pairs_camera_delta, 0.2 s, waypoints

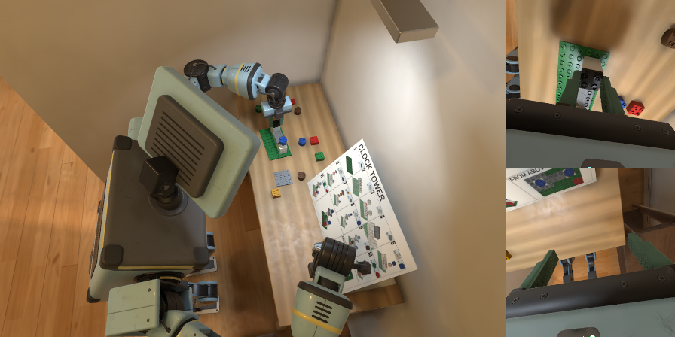R 188 297 875, 3 49 87, 13 86 -49, 110. L 94 -191 1304, 4 49 87, 96 -25 10, 31. Base. Camera 1116, -3 -50 -87

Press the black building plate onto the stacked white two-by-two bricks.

R: position x=+0 y=+0 z=+0 | L: position x=+0 y=+0 z=+1 rotation rx=+0.1 ry=-0.1 rz=+0.1 grip=+12 | base forward=+0 left=+0 turn_left=+0.0
